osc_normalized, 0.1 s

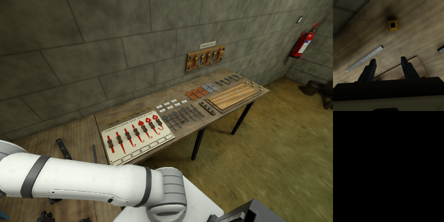R 492 492 103, -8 9 -99, 67 -73 -12, 56. Base. Camera -21 90 774, 48 -53 -70, -74 -67 0

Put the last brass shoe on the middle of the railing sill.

[0.090, 0.067, -0.046, -0.038, -0.035, 0.030, -0.03, 0.000, 0.000, 0.000]
